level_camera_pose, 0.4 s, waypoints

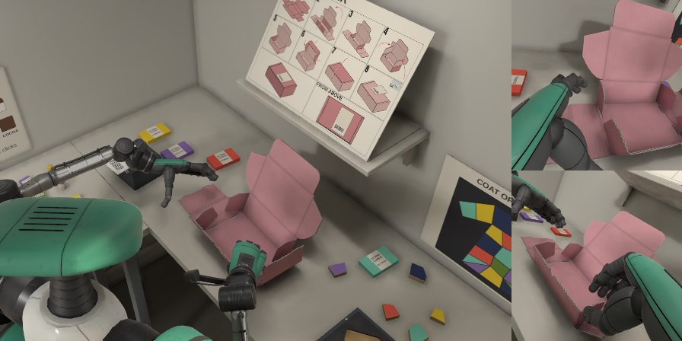R -38 1051 815, -10 89 45, 26 -42 87, 21, tips 15 30 124, 21 65 125, 4 66 125, -12 67 122, -27 69 109. L -167 1072 1066, 50 63 -59, -77 1 -64, 96, tips 15 36 106, 21 -130 107, 4 -130 109, -12 -131 104, -31 -125 84. Base. Camera 1972, 0 68 74, 100 0 0
R491763454490589545526458587021t500500500i500500500m500500500r500500500l500500500 L458768516550563441423501436096t500500500i500500500m500500500r500500500l500500500 B500500500

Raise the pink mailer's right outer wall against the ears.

R479766473502598521559482579025t500497501i500502501 L456769519555547431421500438096t500499501r500499500
